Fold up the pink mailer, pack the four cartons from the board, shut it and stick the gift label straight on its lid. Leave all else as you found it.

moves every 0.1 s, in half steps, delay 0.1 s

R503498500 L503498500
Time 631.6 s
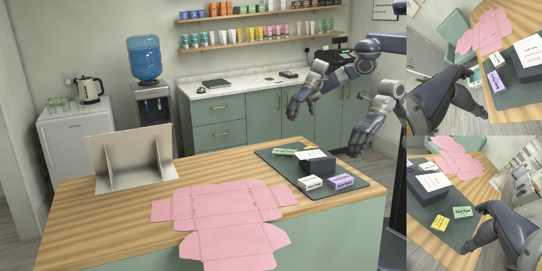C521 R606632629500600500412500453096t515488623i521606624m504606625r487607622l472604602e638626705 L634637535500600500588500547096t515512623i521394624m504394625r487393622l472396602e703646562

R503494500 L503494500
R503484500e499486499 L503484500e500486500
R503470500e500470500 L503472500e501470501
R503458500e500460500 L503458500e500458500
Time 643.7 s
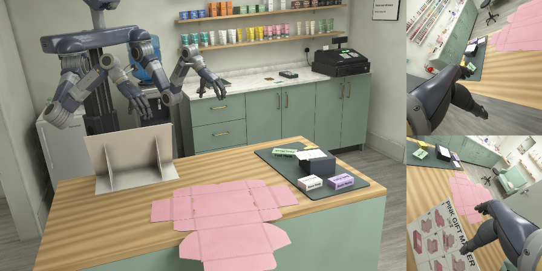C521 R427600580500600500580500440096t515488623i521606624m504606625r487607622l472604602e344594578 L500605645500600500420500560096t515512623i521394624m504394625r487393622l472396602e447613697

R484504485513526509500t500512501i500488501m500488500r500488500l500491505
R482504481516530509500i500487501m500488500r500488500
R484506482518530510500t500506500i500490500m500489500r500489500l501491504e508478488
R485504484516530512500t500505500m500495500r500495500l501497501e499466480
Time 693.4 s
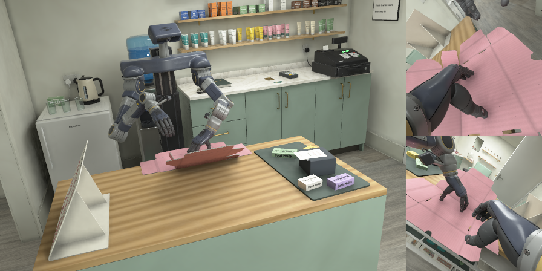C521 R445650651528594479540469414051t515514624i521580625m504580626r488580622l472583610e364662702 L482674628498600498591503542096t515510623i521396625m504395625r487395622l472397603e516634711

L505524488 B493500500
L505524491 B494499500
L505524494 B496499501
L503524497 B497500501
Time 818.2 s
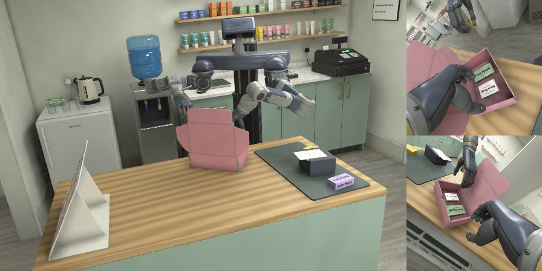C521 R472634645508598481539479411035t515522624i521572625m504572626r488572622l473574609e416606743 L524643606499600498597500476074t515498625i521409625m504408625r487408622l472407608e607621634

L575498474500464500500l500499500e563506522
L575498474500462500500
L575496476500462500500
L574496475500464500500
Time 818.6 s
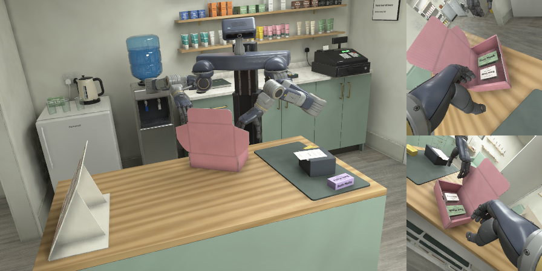C521 R472634645508598481539479410035t515522624i521572625m504572626r488572622l473574609e416606743 L540642600500600498600500505075t515498625i521409625m504408625r487408622l472406607e621623639

L574498472500464500500
L573500469500464500500e542502528
L571500467501464499500e538494524
L563500466501462499500e529498521
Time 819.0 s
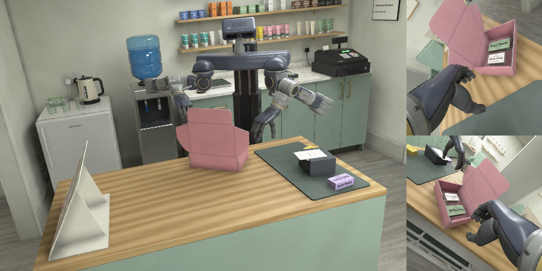C521 R472634645508598481539479410035t515522624i521572625m504572626r488572622l473574609e416606743 L556642593500600498595500532075t515498625i521409625m504408625r487408622l472406608e632625646

L559500464500462500500e524500519
L555500463499464499500e519496515
L550502462499464499500e515496511
L547504459500464500500e510494507
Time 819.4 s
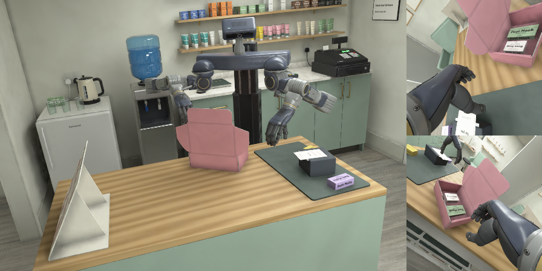C521 R472634645508598481539479410035t515522624i521572625m504572626r488572622l473574609e416606743 L569642585501600499581500558075t515498625i521409625m504408625r487408622l472406608e638624650

L546504458500464500500
L547504457499462499500
L546504455499462499500
L545502457500464500500
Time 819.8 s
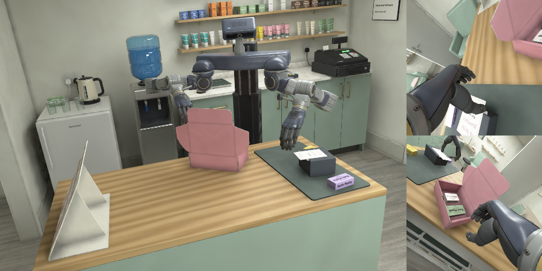C521 R472634645508598481539479410035t515522624i521572625m504572626r488572622l473574609e416606743 L580644575501600499562500579075t515498625i521409625m504408625r487408622l472406608e640623651

L545504457500464500500
L546504455499462499500e497484492
L546502455499462499500e495482490
L545502457497464500500e492488490
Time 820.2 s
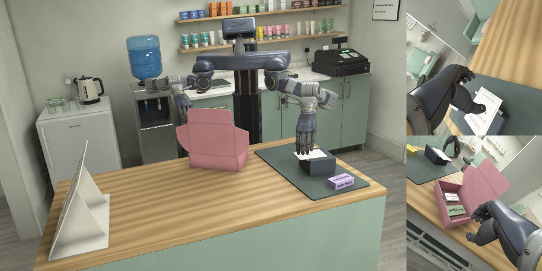C521 R472634645508598481539479410035t515522624i521572625m504572626r488572622l473574609e416606743 L590645565502600500537499593075t515498625i521409625m504408625r487408622l472406608e639621650

L545504457497464500500e489488488
L545504457499464499500
L546504455500464500500
L546504455500462500500
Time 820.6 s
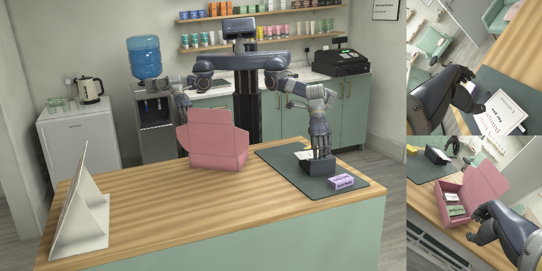C521 R472634645508598481539479410035t515522624i521572625m504572626r488572622l473574609e416606743 L600646555501600500510500600075t515498625i521409625m504408625r487408622l472406608e637618648

L545504457499462499500
L545504457499464499500
L545502457499464499500
L545502457499462499500
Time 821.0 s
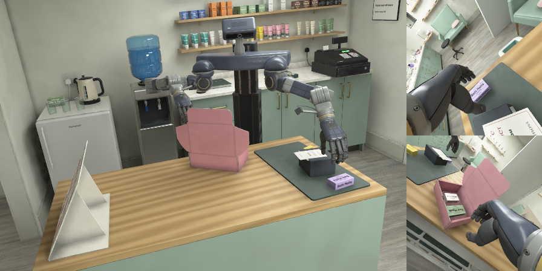C521 R472634645508598481539479410035t515522624i521572625m504572626r488572622l473574609e416606743 L610647544501600501481500598075t515498625i521409625m504408625r487408622l472406608e631615643

L542504460499466499500
L527500476499480499500
L508498494
hold
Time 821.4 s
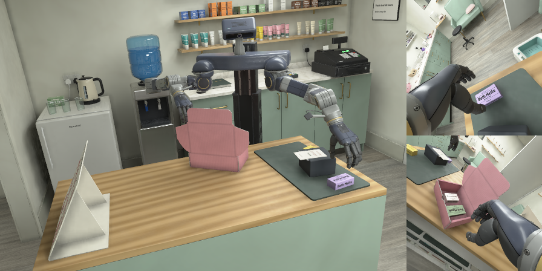C521 R472634645508598481539479410035t515522624i521572625m504572626r488572622l473574609e416606743 L617648537501600501462500593075t515498625i521409625m504408625r487408622l472406608e623611638

L499498504500500500500
hold
hold
L502524504500498500500t500497500i500503500m500503500r500503500l500503501
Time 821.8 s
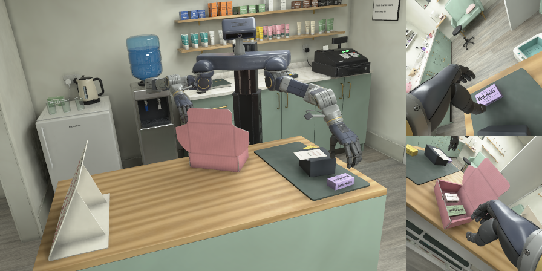C521 R472634645508598481539479410035t515522624i521572625m504572626r488572622l473574609e416606743 L617648537501600501462500592075t515498625i521409625m504408625r487408622l472406608e623611638

L503550508i500502500m500501500r500504500e507522507
L503558508i500503500m500503500r500503500l500502501
L503550506t500497500m500501500r500503500l500502501
L500544503t500492500i500505500m500503500
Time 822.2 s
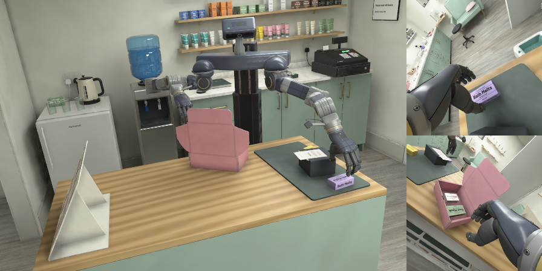C521 R472634645508598481539479410035t515522624i521572625m504572626r488572622l473574609e416606743 L618658538501600501461500592070t515496625i521411625m504411625r487411622l472409609e624615639

L500540503t500496500i500504500m500504500r500503500l500504501
L499540504t500497500i500502500m500502500
L500538503i500501500m500502500l500501500
L500522503
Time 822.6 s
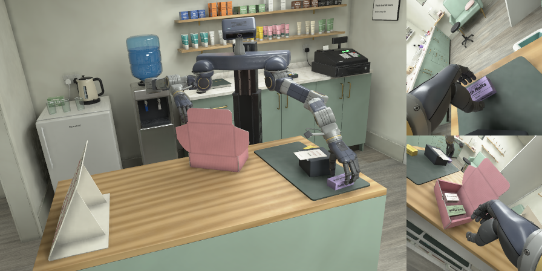C521 R472634645508598481539479410035t515522624i521572625m504572626r488572622l473574609e416606743 L618667538501600501461499592061t515491625i521415625m504414625r487414622l472413610e624620640

Lt500501500
Lm500501500
Lt500497500i500504500m500504500r500504500l500503500
Lt500489500i500512500m500512500r500512500l500511500
Lt500489500i500512500m500512500r500512500l500511500
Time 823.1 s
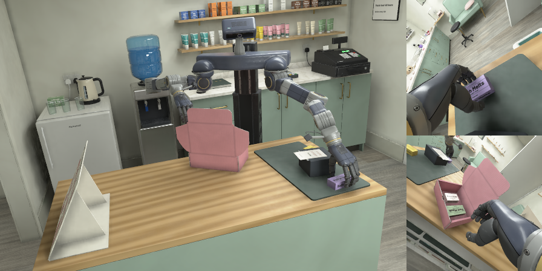C521 R472634645508598481539479410035t515522624i521572625m504572626r488572622l473574609e416606743 L618669538501600501461500592060t515491625i521416625m504416625r488415622l473413610e624621640

Lt500499500i500501500m500501500r500506500l500506499
Lt500496499i500502499m500500499r500504500l500504500
Lt501488498i500505499m500501499r500501500l500503500
Lt501482497i500510499m500506499r500503499l500503500
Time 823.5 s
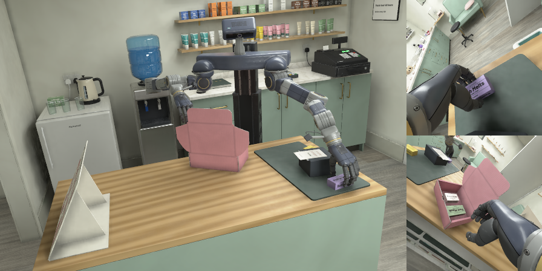C521 R472634645508598481539479410035t515522624i521572625m504572626r488572622l473574609e416606743 L618669538501600501461500592046t515484625i521424625m504423625r487425622l473424609e624621640

Lr500503499
Lt500484497i500510499m500505500l500502500
Lt500483497i500511498l500502500
hold
L500492503
L500454503
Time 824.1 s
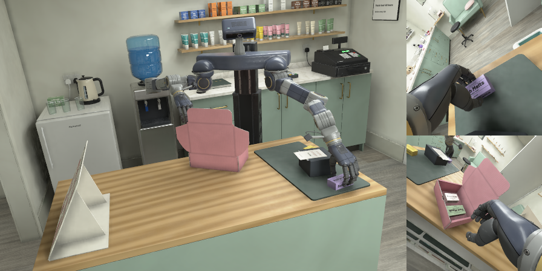C521 R472634645508598481539479410035t515522624i521572625m504572626r488572622l473574609e416606743 L618669538501600501461500592040t516481624i521426625m504426625r487426621l472428609e624621640

L500410503
L499390504e501444493
L496394507e498444493
L484420518500510500500e510466504
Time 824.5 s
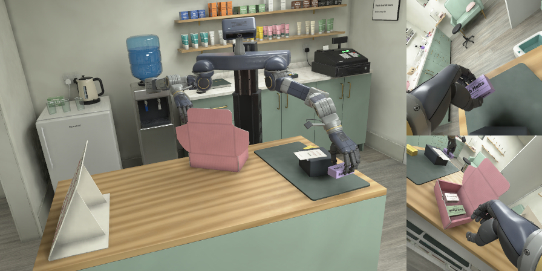C521 R472634645508598481539479410035t515522624i521572625m504572626r488572622l473574609e416606743 L618654538501600501461500592040t516481624i521426625m504426625r487426621l472428609e625614639

L470450530500524500500e525492514
L464476540500532500500e534510520
L458494546500536500500e534522522
L454498548500538500500e531520522
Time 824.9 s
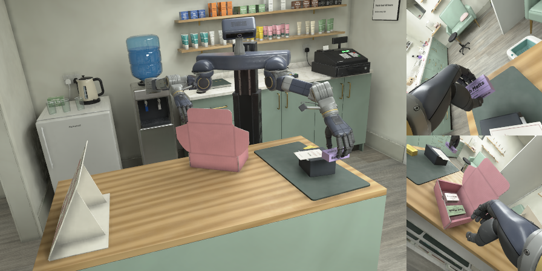C521 R472634645508598481539479411035t515522624i521572625m504572626r488572622l473574609e416606743 L612642544502600500475500597040t516481624i521426625m504426625r487426621l472428609e630611642

L454498548501538501500
L454498548501536501500
L454498548500536500500
L453498549500538500500
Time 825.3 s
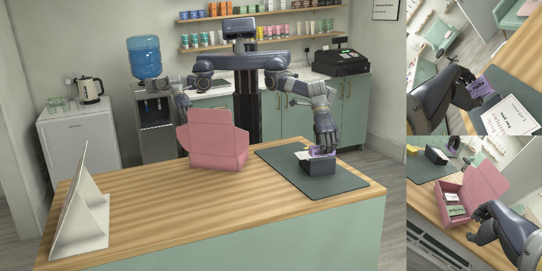C521 R472634645508598481539479410035t515522624i521572625m504572626r488572622l473574609e416606743 L602641554502600500504500600040t516481624i521426625m504426625r487426621l472428609e636615647

L454498548501538501500
L454498548501538501500e509512511
L454498548501536501500e508510510
L454500548500536500500e505512507
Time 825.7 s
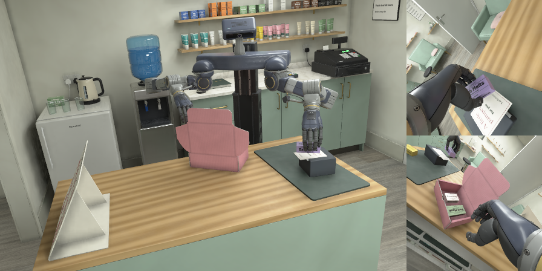C521 R472634645508598481539479410035t515522624i521572625m504572626r488572622l473574609e416606743 L592641564502600499532500595040t516481624i521426625m504426625r487426621l472428609e639619650

L454498548500538500500e502512504
L454498548501538501500e497510500
L454498548501536501500t499483496i499510498m500505498
L454498548500536500500
